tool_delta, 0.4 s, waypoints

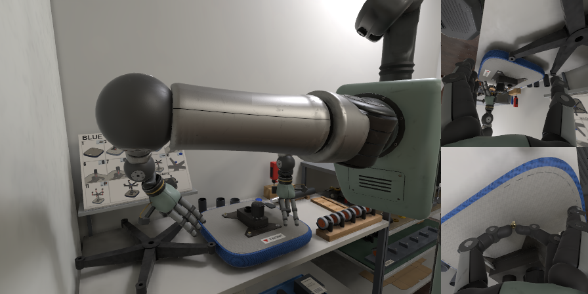R 274 476 985, 0 100 0, 5 0 -100, 4, tips 0 -13 129, 23 91 138, 0 9 131, -23 91 137. L -132 345 691, 33 84 43, -80 0 60, 126, tips 0 76 145, 23 -74 147, 0 -74 147, -23 -74 147. Base. Camera 568, 0 17 99, 100 2 0

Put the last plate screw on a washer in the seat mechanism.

R458546502500499481496t500503499i500500500m500496499r500500501 L500500500 B500500499
